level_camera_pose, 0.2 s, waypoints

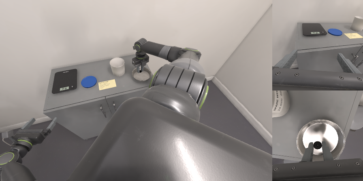R 31 603 624, 0 100 0, 85 0 52, 22. L -492 586 227, -2 34 94, 100 0 2, 110. Camera 1474, 0 81 59, 100 0 0
R508651406500600500585500552022 L377647307498534594600500502110

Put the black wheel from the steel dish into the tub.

R500642408500600500585500552018
